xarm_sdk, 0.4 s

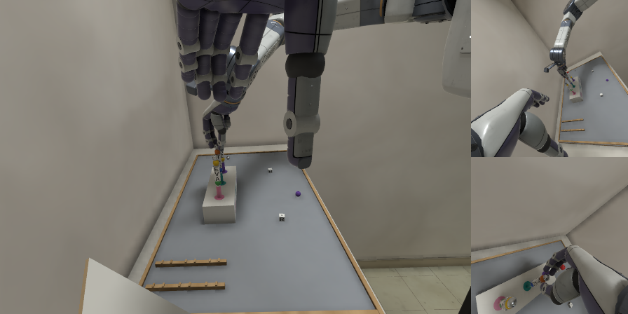R 562 -261 189, 0 0 -100, 57 -82 0, 20, tips 15 30 124, 24 64 125, 6 65 125, -10 41 58, -22 41 52. L 479 151 364, 11 -23 -97, -40 88 -26, 96, tips 15 12 123, 21 -106 124, 4 -106 125, -13 -107 122, -28 -104 102. Base. Camera 493 349 408, 3 -92 -39, -100 -1 -7
right.set_servo_cartesian([562.5, -260.9, 188.9, -179.8, 0.2, 35.0])
right.set_gripper_position(178)
right.move_thumb(15.0, 29.6, 124.1)
right.move_index(23.7, 64.3, 125.3)
right.move_middle(6.1, 65.0, 124.8)
right.move_ring(-9.9, 41.2, 58.4)
right.move_little(-22.1, 40.6, 51.8)
left.set_servo_cartesian([478.6, 150.9, 363.6, -165.0, 0.1, -155.6])
left.set_gripper_position(850)
left.move_thumb(15.0, 12.0, 123.1)
left.move_index(21.1, -105.7, 124.2)
left.move_middle(4.0, -106.2, 125.3)
left.move_ring(-12.5, -106.9, 121.5)
left.move_little(-28.1, -104.4, 102.2)
base.move(0.0, 0.0, 0.0)

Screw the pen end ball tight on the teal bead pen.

right.set_servo_cartesian([561.3, -261.5, 188.5, -179.9, -0.2, 84.4])
right.set_gripper_position(185)
right.move_thumb(15.1, 28.4, 124.1)
right.move_index(23.7, 64.5, 125.6)
right.move_middle(6.1, 64.4, 125.7)
right.move_ring(-9.9, 40.3, 65.6)
right.move_little(-21.4, 39.5, 56.8)
left.set_servo_cartesian([478.8, 150.8, 363.2, -165.1, 0.2, -155.6])
base.move(0.0, 0.2, 0.0)
